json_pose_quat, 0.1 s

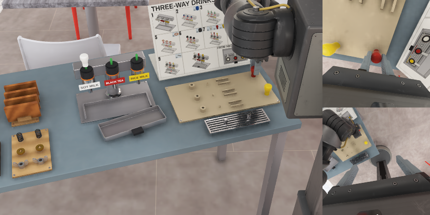R 457 -7 447, 0 0 -100, 0 -100 0, 110. L 590 123 34, 0 0 -100, 97 25 0, 28. Base. Camera -840 465 1131, 74 2 -67, 0 -100 -3
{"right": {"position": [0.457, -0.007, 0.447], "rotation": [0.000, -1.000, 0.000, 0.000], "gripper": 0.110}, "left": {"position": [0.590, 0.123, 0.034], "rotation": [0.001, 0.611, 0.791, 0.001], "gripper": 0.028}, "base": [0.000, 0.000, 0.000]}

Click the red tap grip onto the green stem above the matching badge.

{"left": {"position": [0.589, 0.125, 0.046], "rotation": [0.002, 0.611, 0.791, 0.002], "gripper": 0.000}}
